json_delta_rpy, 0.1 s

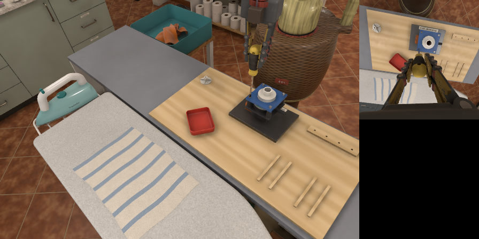R 552 -74 286, -1 0 -100, 16 99 0, 30. Camera 1192 33 747, -56 -35 -75, -41 90 -12

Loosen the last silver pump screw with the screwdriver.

{"arm": {"position": {"x": -0.6, "y": 0.5, "z": 0.1}, "rotation": {"roll": 0.2, "pitch": -0.1, "yaw": 12.7}, "grip": 0.16}}
